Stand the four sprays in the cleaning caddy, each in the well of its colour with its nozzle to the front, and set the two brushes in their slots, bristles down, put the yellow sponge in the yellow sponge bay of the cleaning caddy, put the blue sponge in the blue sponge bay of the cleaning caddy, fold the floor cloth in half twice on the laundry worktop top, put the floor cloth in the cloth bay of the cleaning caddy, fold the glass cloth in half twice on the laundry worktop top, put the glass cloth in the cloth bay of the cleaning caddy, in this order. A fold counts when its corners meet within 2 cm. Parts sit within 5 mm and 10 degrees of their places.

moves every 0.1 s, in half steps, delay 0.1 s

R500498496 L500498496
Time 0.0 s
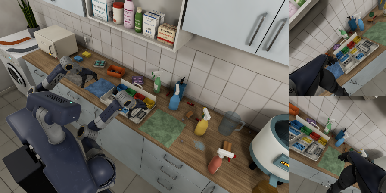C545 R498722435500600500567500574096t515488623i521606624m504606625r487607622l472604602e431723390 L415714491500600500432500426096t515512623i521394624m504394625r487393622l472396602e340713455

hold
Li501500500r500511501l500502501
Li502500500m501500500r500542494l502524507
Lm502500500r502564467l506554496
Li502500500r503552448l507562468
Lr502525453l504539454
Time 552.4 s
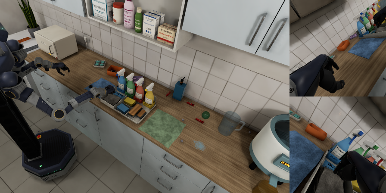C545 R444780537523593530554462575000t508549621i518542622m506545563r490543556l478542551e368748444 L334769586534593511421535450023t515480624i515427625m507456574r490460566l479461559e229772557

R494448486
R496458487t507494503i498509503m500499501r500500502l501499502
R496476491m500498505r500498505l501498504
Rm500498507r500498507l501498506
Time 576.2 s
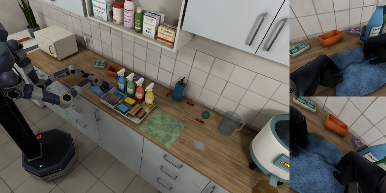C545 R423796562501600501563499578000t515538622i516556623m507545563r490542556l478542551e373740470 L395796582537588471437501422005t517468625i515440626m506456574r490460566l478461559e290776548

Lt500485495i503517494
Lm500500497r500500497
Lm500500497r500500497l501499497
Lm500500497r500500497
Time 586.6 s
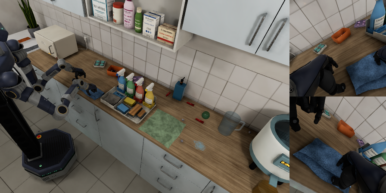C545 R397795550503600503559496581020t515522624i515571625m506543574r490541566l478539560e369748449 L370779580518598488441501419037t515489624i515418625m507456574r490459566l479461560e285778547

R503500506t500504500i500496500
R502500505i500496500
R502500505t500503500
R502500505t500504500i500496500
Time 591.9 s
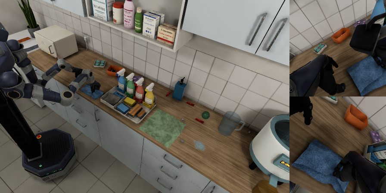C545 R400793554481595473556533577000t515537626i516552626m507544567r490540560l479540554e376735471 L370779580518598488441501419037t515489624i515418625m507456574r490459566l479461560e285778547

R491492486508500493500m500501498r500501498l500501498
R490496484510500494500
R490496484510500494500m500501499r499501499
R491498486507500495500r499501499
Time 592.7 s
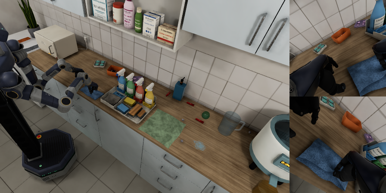C545 R397791550489598483557520579000t515538626i516552626m507545563r490543556l478542551e375739460 L370779580518598488441501419037t515489624i515418625m507456574r490459566l479461560e285778547

R496502495
R493506492
R494510495
R496510498
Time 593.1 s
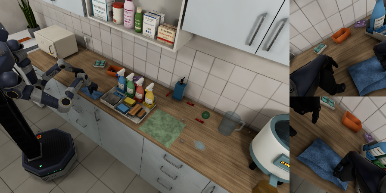C545 R397792549489598483558520579000t515538626i516552626m507545563r490543556l478542551e375740459 L370779580518598488441501419037t515489624i515418625m507456574r490459566l479461560e285778547

hold
R498502499
hold
hold
R496500495t501514495i502488496m500500501r500500501
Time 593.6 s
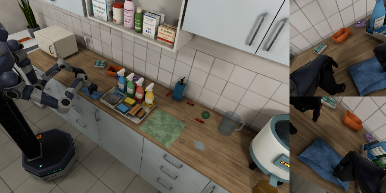C545 R397794549489598483558520579000t515538626i516552626m507545563r490543556l478542551e374740459 L370779580518598488441501419037t515489624i515418625m507456574r490459566l479461560e285778547

R493498492t500498498i500505500m500499505l500500502
R493498492t500480499i499523500m500499509r500498505l501497505
R493500492t500475499i499529500m499501508r500497509l501497507
R493498492t500476499i499530497m499500506l501498506
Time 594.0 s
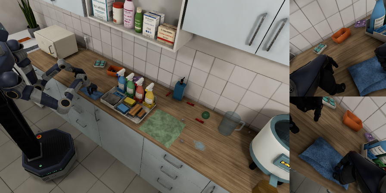C545 R396793547489598483558520579009t515528625i516562627m507544569r490542559l478540554e374741457 L370779580518598488441501419037t515489624i515418625m507456574r490459566l479461560e285778547

R494496495t500488499i500523496m500500502
R497488496i500516496m500499502r500500502l500500502e505490498
R498476499502500501500i500510498e507484499
R504464505506500497500i499502500
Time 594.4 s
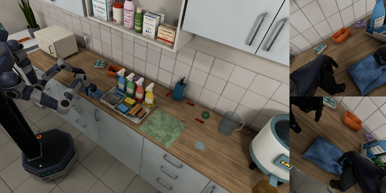C545 R395792546489598483558520579040t515511624i516589622m506544573r490540566l479539559e374740456 L370779580518598488441501419037t515489624i515418625m507456574r490459566l479461560e285778547

R509458509512500490500i499493503m500500501
R511464510515500490500i500491503
R509474509515500490500i500493502
R503488506
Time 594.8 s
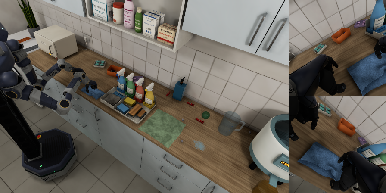C545 R398784548495600492558509581038t515511624i515584625m506544574r490540566l478539560e375738454 L370779580518598488441501419037t515489624i515418625m507456574r490459566l479461560e285778547

R502496501
hold
hold
hold
R496510503504500497500t500503500i500495500
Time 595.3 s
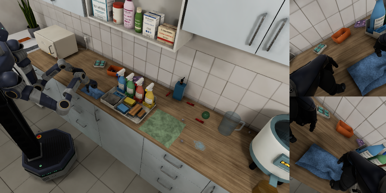C545 R398783549496600494559507581037t515511624i515583625m506544574r490540566l478539560e375739453 L370779580518598488441501419037t515489624i515418625m507456574r490459566l479461560e285778547

R495520506506500497500
R494526508507500495500t500503500i500495500
R494528508507500495500t500504500i500495500
R495526506505500496500t500504500i500495500
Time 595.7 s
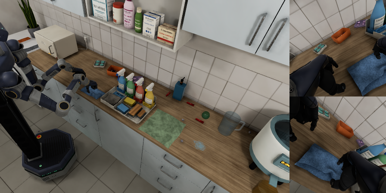C545 R398787550499600498559502581032t515514624i515578625m506544574r490540566l478539560e373742452 L370779580518598488441501419037t515489624i515418625m507456574r490459566l479461560e285778547

R496522503t500504500i500495500e496508500
R497518501t500504500i500495500e500502500
R500514500t500504500i500495500
R500508500t500504500i500495500
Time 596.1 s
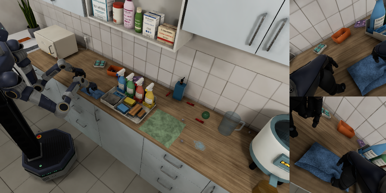C545 R398792551501600500559500581026t515517624i515573625m506544574r490540566l478539560e371745452 L370779580518598488441501419037t515489624i515418625m507456574r490459566l479461560e285778547

Rt500504500i500495500
R496498500t500504500i500495500
Ri500495500
Rt500504500i500495500
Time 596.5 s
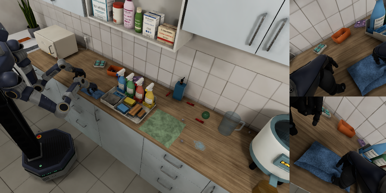C545 R398793551501600500559500581017t515523624i515567625m506544574r490540566l478539560e371745452 L370779580518598488441501419037t515489624i515418625m507456574r490459566l479461560e285778547

Rt500504500i500495500
Rt500504500i501495500
Rt500504500i501495500
Rt500504500i501495500
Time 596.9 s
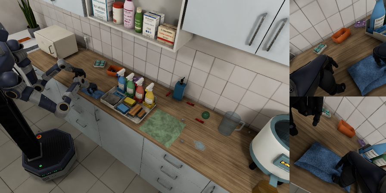C545 R398793552501600500559500581010t515527624i516561626m506544574r490540566l478539560e371745452 L370779580518598488441501419037t515489624i515418625m507456574r490459566l479461560e285778547

Rt500504500i500495500
Rt500504500i500495500
Rt499504500i500494500
Rt500504500i501494499
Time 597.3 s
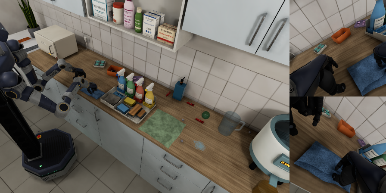C545 R398793552501600500559500581003t515531624i516556626m506544574r490540566l478539560e371745452 L370779580518598488441501419037t515489624i515418625m507456574r490459566l479461560e285778547

Rt500504500i501494498
Rt500505500i501494498
Rt500506500i501495499
Rt500507500
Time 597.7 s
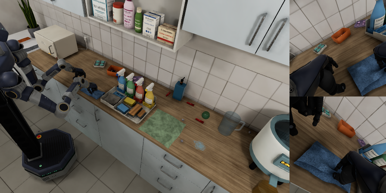C545 R398793552501600500559500581000t515534625i517552626m506544574r490540566l478539560e371745452 L370779580518598488441501419037t515489624i515418625m507456574r490459566l479461560e285778547

R498494499t500504499i500497499
R497486496t500510497i501491497m500500498r500500499l500500499
R496478495t501515495i502485495m500500497r500500497l501500497
R494476495t502517494i503483493
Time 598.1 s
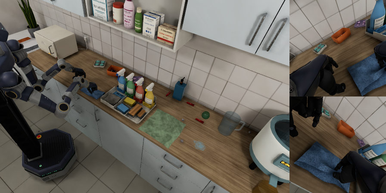C545 R398791551501600500559500581000t515535625i516553626m506544573r490540566l478539559e371745452 L370779580518598488441501419037t515489624i515418625m507456574r490459566l479461560e285778547

R496480495m500500497r500500497l501501497
R496488498i503484494m500500497r500500497l501501497
Rm500500497
Rm500500497r500500497l500500498
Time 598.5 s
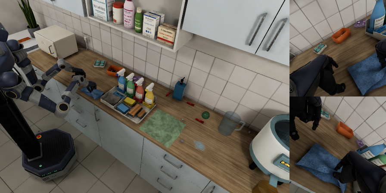C545 R397788551501600500559500581000t515536625i517553626m506544570r490540562l479540556e372744451 L370779580518598488441501419037t515489624i515418625m507456574r490459566l479461560e285778547

Rm500500497r500501497l500500498
Rr500500498
Rt499510497i499494498m501500500r500501500l501500500
Rt499492499i497516501m500500504r500499503l500500502
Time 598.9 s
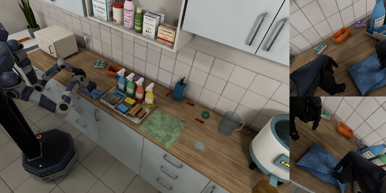C545 R397788551501600500559500581000t516534625i519551626m506544566r490540559l479540553e372743451 L370779580518598488441501419037t515489624i515418625m507456574r490459566l479461560e285778547

Rt499479499i497528500m500499507r500500506l500499506
Rt500476499i498528500m499500506l500499505
Ri499520499m500500502
Rt500493500i499508499m500500502r500500502l500500502
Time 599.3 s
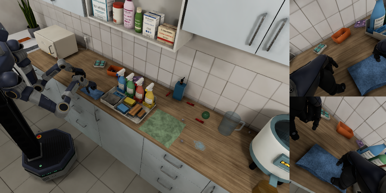C545 R397788551501600500559500581030t515515624i516577626m506543573r490540564l479539558e372743451 L370779580518598488441501419037t515489624i515418625m507456574r490459566l479461560e285778547

Rm500500501
hold
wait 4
R498494499
R498488499
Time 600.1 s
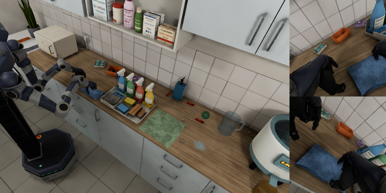C545 R397788551501600500559500581036t515511625i515582625m506543574r490540566l478539560e372743451 L370779580518598488441501419037t515489624i515418625m507456574r490459566l479461560e285778547

R498480499
R497478501
R497482501
R497488501
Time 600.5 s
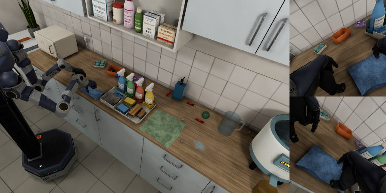C545 R397785551501600500559500581036t515511625i515582625m506543574r490540566l478539560e373742451 L370779580518598488441501419037t515489624i515418625m507456574r490459566l479461560e285778547

R498492499
hold
hold
hold
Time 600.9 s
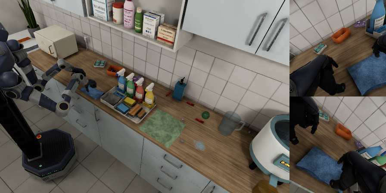C545 R397783551501600500559500581036t515511625i515582625m506543574r490540566l478539560e373742451 L370779580518598488441501419037t515489624i515418625m507456574r490459566l479461560e285778547

R508504484510500494500
R518510466518500487500e474528441
R524514449527500483500e454542420
R529516441532500478500e435552412
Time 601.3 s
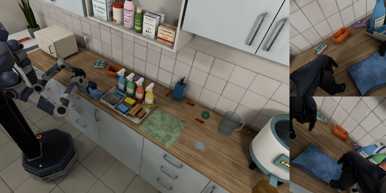C545 R400784546507599509558488580036t515511625i515582625m506543574r490540566l478539560e370745445 L370779580518598488441501419037t515489624i515418625m507456574r490459566l479461560e285778547

R526520450525500482500e438544434
R518524469517500489500
R513530484
R510530494501500498500
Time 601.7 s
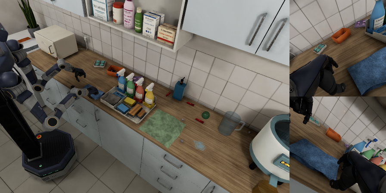C545 R406789537518595526556468577036t515511625i515582625m506543574r490540566l478539560e358754430 L370779580518598488441501419037t515489624i515418625m507456574r490459566l479461560e285778547

R510518503
R510508507
R510502507
R510500507
